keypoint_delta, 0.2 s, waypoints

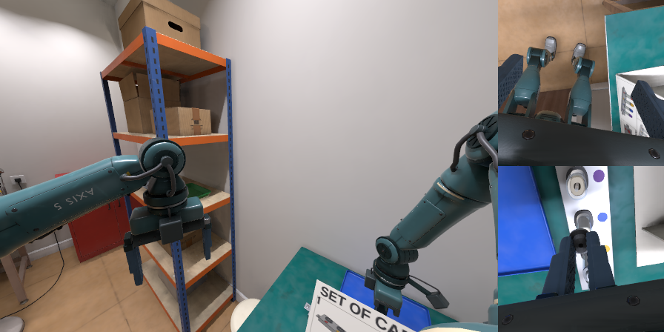R 356 501 342, 0 100 0, -59 0 -81, 13. L -142 260 267, 0 100 0, 88 0 47, 110. Base. Camera 632, 0 24 97, 100 0 0

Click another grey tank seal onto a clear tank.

R488511507491500490504500512 L500500500 B500500500
